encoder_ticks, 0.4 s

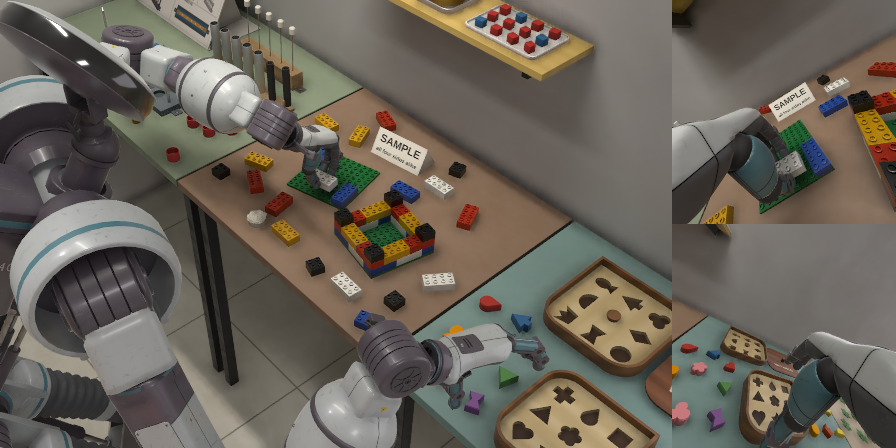R joints 38 31 33 133 38 -90 4, 598 -497 187, 37 -4 -93, 92 -11 37, 119, tips 21 -14 152, 30 130 154, 6 130 155. L joints 96 57 -78 129 33 -95 94, 656 225 55, 7 3 -100, -90 -43 -8, 26, tips 21 -35 152, 30 -81 154, 6 -82 154. Torso joints 379. Base. Camera 4 -1107 1281, 34 65 -68, 89 -46 -1
2477,2396,2429,3565,2484,1021,2090,119,21,-14,152,30,130,154,6,130,155,3144,2696,1164,3520,2421,964,3116,26,21,-35,152,30,-81,154,6,-82,154,379,0,0,2048

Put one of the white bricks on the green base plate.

2477,2396,2430,3564,2485,1022,2090,119,21,-14,152,30,130,154,6,130,155,3134,2678,1155,3513,2415,941,3136,11,24,-60,144,30,-65,149,6,-72,151,379,0,0,2048
